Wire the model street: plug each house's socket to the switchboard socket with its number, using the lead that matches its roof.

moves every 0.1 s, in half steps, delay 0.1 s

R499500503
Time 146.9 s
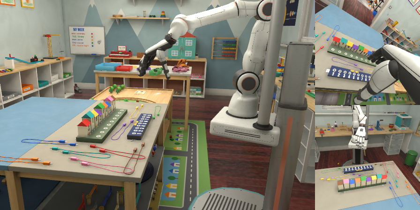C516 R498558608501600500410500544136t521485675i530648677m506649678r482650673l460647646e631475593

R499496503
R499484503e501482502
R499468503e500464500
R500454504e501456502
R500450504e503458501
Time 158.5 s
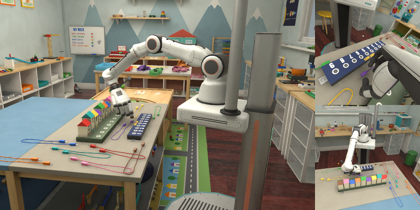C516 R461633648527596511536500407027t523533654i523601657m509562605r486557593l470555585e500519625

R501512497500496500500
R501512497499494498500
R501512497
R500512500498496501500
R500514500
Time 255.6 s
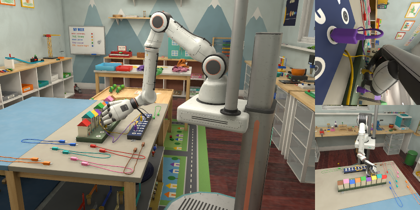C516 R428629604425558531455489412000t525553654i526581657m509561596r486557586l470557578e506491609

R501516502m500500496r500501496l500501497
R501520502m500501496r500501497l500501497
R501522502
R501522502m500502498r499502498l500501498
R501522502
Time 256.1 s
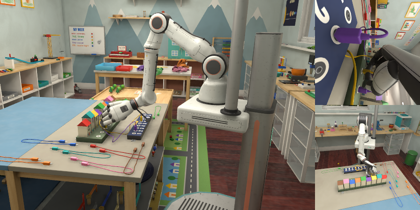C516 R428631604425558531455488412000t522554653i526581657m509563590r486559581l469559573e505492609

R501524502
hold
hold
R501518502
R501514502
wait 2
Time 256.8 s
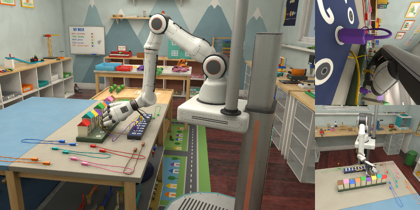C516 R428631604425558531454488412000t521554652i526581657m509564589r486560580l469560573e505493609

R501506502
R501500502
R501500502
hold
hold
R499500503
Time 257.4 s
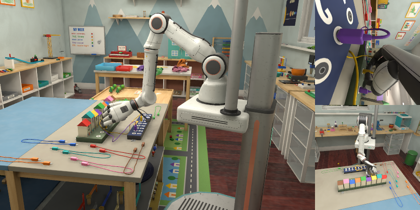C516 R428631604425558531455489412000t523554653i526581657m509564589r486560580l469560573e505492609

R499498503
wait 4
R501496502
hold
hold
R502502504r500501499
R502506504499498498500t504517491i504482487m500499503r500500502l501499502
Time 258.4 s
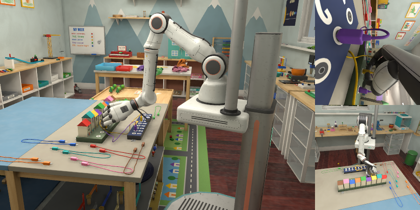C516 R428631604424557531455489412000t523554653i526581657m509564589r486560580l469560573e505492609

Rt502496499i500503496m500499508r500499505l501498504
R501504502499502498500t501481502i498519500m500499513r500499509l501497510
R501502502t500479502i497522500m500499511r500498507l501498506
R500496500500498500500t499479503i497522502m500500508r500499503l500499503
R506488499508488499500t499492501i498513500m500500506r500500503l500500502
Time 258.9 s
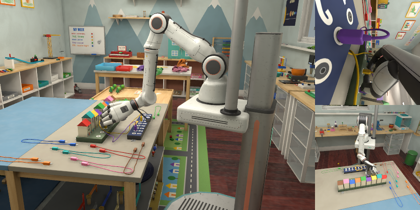C516 R428631604425558531455489411027t523533655i523602657m509562603r486558589l469557581e505492609

R514480498517478499500i499508500r500500503
R522472499528470499500t500501500i499503500m499500503l501500502
R522468501534462498500m499500500r500500503l501500502
R525466506539460498500i500498501m500500498r500499502l501499502
R525468513541460499500i500497501r500499502
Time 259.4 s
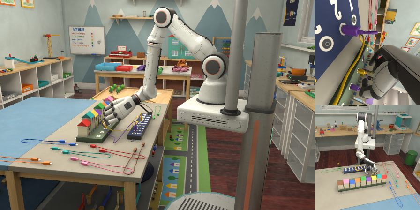C516 R433623603418552524479511403033t523531656i522609657m508562607r486558592l470556583e514481609

R527472516541460499500i501495501
R528476523541462499500i501495500
R529478526544462500500
R530478528546462499500
R534480531545464498500
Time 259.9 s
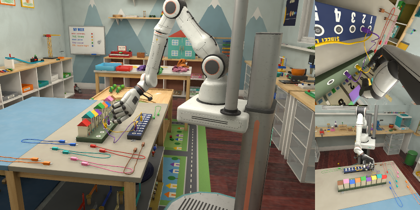C516 R441615607411544511513549414030t523531656i523602657m509562605r486557594l470555585e526471607

R534484533545464498500
R535486535543464498500
R535488539545464498500
R536490541544464496500
R538492540544464496500
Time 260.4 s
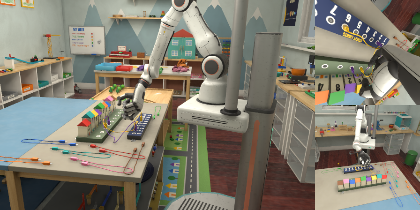C516 R451610614410543497538578450030t523531656i523602657m509562605r486557594l470555585e536464603

R538494542544466496500
R539496544546464495500
R540496546545464493500
R543500547542464492500
R542502549542464492500
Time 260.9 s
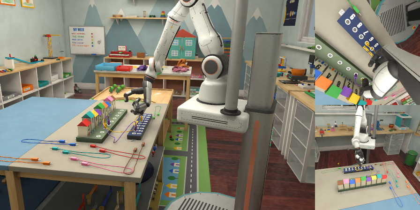C516 R462609624415550484550586501030t523531656i523602657m509562605r486557594l470555585e544459600

R542504549544464491500
R543506549543464489500
R544506550541462488500i500499500
R541510548536464488500i500499499
R537514545535466489500
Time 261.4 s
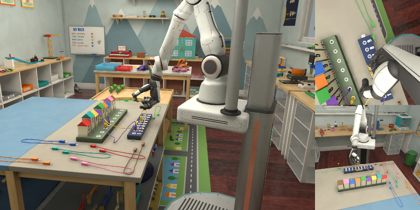C516 R475609637426564476547573550029t523531656i523602657m509562605r486557594l470555585e549457599

R532516538531470491500
R530516533525476493500
R526516530519480494500
R526518528516482493500i500501501
R526518528518480492500
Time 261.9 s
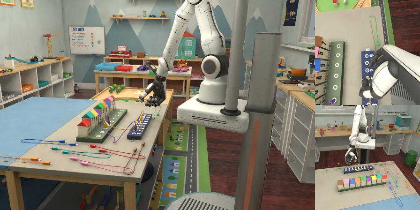C516 R482611645438574475535555576029t523531656i523601657m509562605r486557594l470555585e550458601

R529520531520476491500
R534522537524472489500
R536526541528464490500
R537530545530458489500
R537534545529456487500
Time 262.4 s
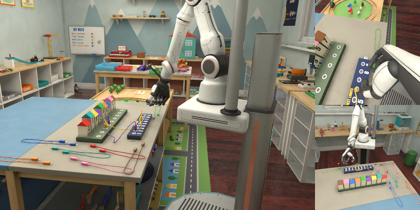C516 R493618655454586477510531594030t523531656i523602657m509562605r486557594l470555585e549460608

R534536542527454488500
R530540539526452490500
R525544532525450493500
R518546527524450496500
R510542517521454497500
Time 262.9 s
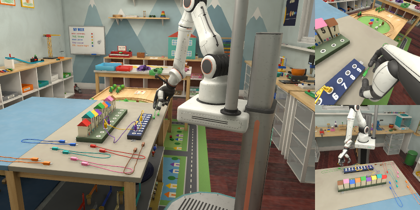C516 R501627663470593481471511595030t523531656i523602657m509562605r486557594l470555585e548468624

R505538511515462500500
R502528505512472501500
R502518504507482501500
R501510502503492501500
hold
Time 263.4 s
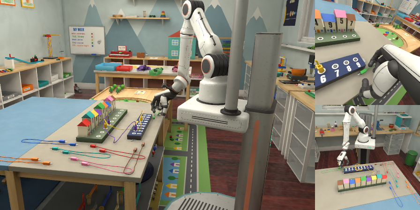C516 R502635665476596484445500584030t523531656i523602657m509562605r486557594l470555585e548475633

hold
R500502504
R500502504500500500500
hold
R502494505t501506499i501494499
R509476511500498500500t501511499i501489499
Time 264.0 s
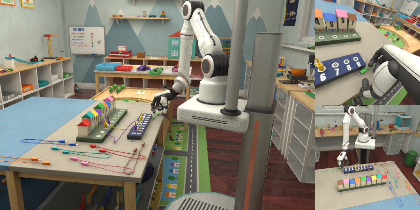C516 R503634665475596484445500584028t523532656i523601657m509562605r486557594l470555585e549474633

R512470517498492501500t501511499i501489499
R513480518497484503500t501509500i501495500
R512490521497478503500t500501500i500495500
R512494523497476503500i500497500
R511498526495474504500t500499500
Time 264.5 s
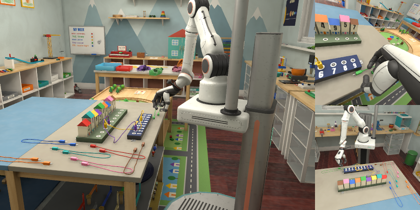C516 R506629670476595479433499575012t524542655i525589657m509562605r486557594l470555585e556472633

R510500528495472504500t500503500
R508500527493470503500t501502499i501497499
R504500529493466503500t501507497i502491497m500500497r500500497l500500497
R499500533494462505500t500501499i500498499m500501500r499500500l501500500
R497502538494456505500t500500501i499502501m500500501r500500501l500500501
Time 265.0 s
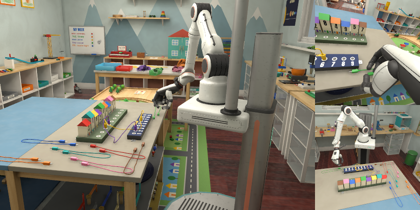C516 R508628676480593468414499551004t525547653i526583655m509562603r486557592l470556583e560479642

R498506540491452504500
R498510540488448503500
R498514536490450502500
R498520529492458501500
R498528521494472501500
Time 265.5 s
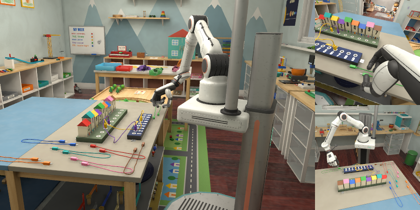C516 R508630685496589455400500509008t525545655i525588657m509562605r486557594l469555585e557496654

R498534514497488499500
R499528507
R497516503500500500500
hold
hold
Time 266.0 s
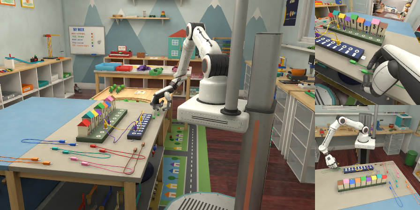C516 R508635686499588453400500503008t525545655i525588657m509562605r486557594l469555585e556502657

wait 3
R500504504
hold
R499504503
hold
hold
R490506498500502500500t500501500i500499500
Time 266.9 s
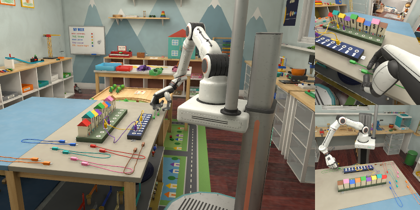C516 R508635686499588453400500503008t525545655i525588657m509562605r486557594l469555585e556502657

R484508494500504500500
R483512492500504500500
R487516495500506500500
R491522500
R496524502
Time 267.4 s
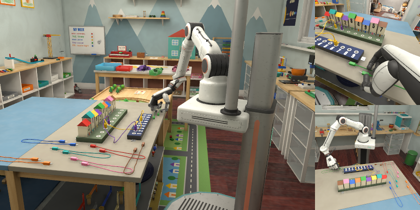C516 R505638684497588453400500507007t525546655i525587657m509562605r486557594l469555585e554503657

R499522503
R500518504
R500514504
R499512503
hold
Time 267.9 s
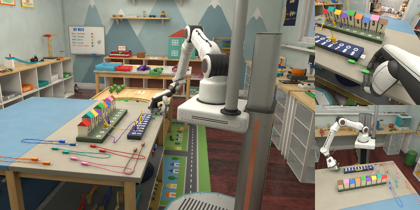C516 R505642684497588453400500507007t525546655i525587656m509562605r486557594l469555585e554506659

R501508502
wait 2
R501506502t500505500i500496501
R501506502499498498500
R501506502499500498500i500496500
R500504500t499503500i500495500
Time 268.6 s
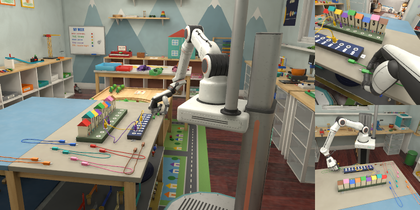C516 R505642685497589454400500506001t525550655i525584657m509562605r486557594l469555585e554506659

Rt499503500i500495500
R500504500498498501500t500500499i501498499
Rt500506497i501493496m500500497r500500497l501500497
Rt501510495i502489494m500499495r500500496l501501496
R499504503r500500496
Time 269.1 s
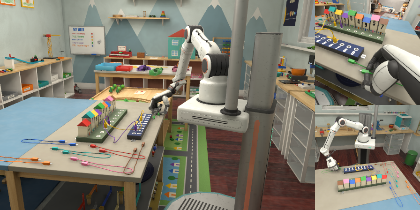C516 R505642684497588453400500506000t524551654i526581656m509561603r486557592l470556583e554506659

Rt501506498i501494498m500500495r500500496l501501496
R499498503t501505499i501495498m500500495r500500496
R499474503504500500500t501505498r500500496l501501497
R498442505508498503500m500500496r500501496l500501497
R496406506511498504500i501494497m500500496r500501496l500501497
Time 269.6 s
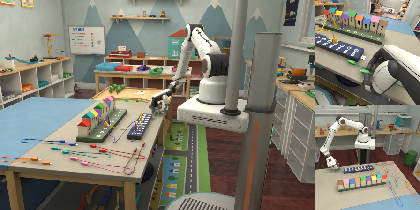C516 R505636685496590456400499506000t525551654i526581657m509561596r486557586l470557577e555500656

R499384507513498505500t501507497i501493496m500500496r500501496l500501497
R497372508518496505500t501508497i502492496m500501496r499501496l500501497
R496374511520494506500t501509496i502491495l500501497
R494374516523494507500t501510496i502490495m500502498r499502498
R493378518523494507500t501511495i501489494m500502498
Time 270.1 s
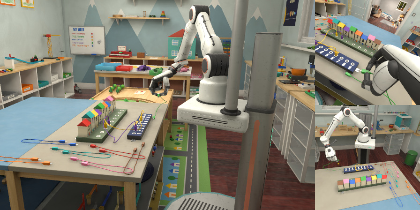C516 R504602688492596474400492502000t525552654i526581657m509562590r486559581l469559573e559475638

R491376524526494508500r500502499
R490380526526492508500r500502499
R489380529528492509500
R486382532530492509500
R485384535530490509500
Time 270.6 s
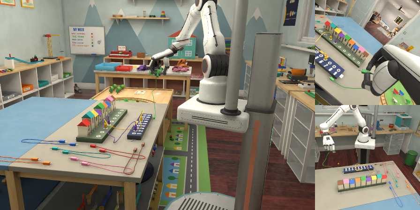C516 R501569696485599500401485492000t524552654i526581657m509564589r486561580l469559572e564461618

R483386540533488510500
R478388545533488510500
R475392546535488509500
R470394551536484508500
R464398551539480509500
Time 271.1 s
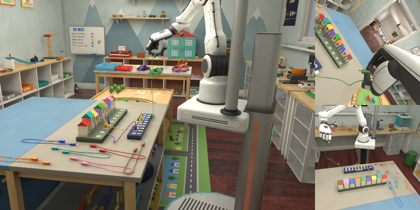C516 R495537708475592530405483475000t524552654i526581657m509564589r486561580l469559572e566457608

R451414548541472508500
R437434537543466507500
R425478509538458507500
R419520479531454506500
R423558455519456503500
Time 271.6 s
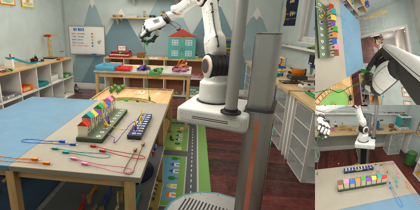C516 R476524714456576548421493440000t524552654i526581657m509564589r486561580l469559572e562459612

R432576436510460502500
R440586430503466501500
R448590427500468500500
R451592425496470500500
R455592424496470500500
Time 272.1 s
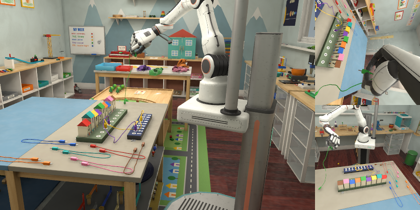C516 R460545694443574535444496417000t524552654i526581657m509564589r486561580l469559572e555462616

R457592423494472501500
R459592422494472501500
R460594424494472501500
R460592426494474501500
R461594423492474501500
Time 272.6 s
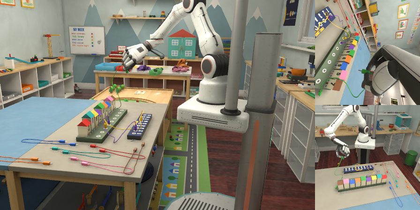C516 R448569671436575517467492406000t524552654i526581657m509564589r486561580l469559572e545468622

R464592424492474501500
R465594426494474501500
R465596426495474502500
R465598426495474504500
R466596430495476504500
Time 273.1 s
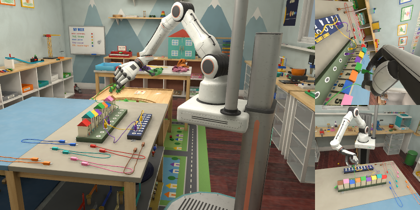C516 R438594649433574497491487401000t524552654i526581657m509564589r486561580l469559572e531480628

R468600433494476507500
R472600436496476511500
R476594447499478512500
R482584460499482513500
R488564479501488513500
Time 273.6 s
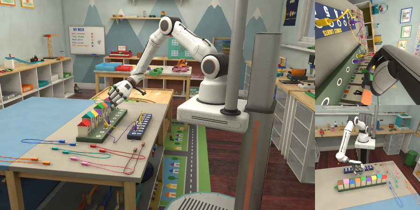C516 R431619632429567481513485402000t524552654i526581657m509564589r486561580l469559572e516498633

R494546492500492511500
R496522500501496506500
Rt502509496i502491496
R499502503i501492496
Rt501505498i501495498l500501499
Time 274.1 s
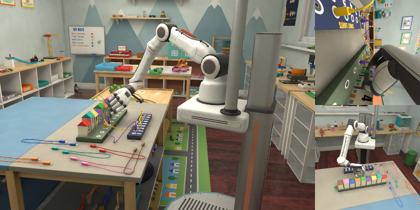C516 R430624630426563478517487402000t525552654i526581657m509564589r486561580l469559572e514504634

hold
hold
Rl501500500
hold
hold
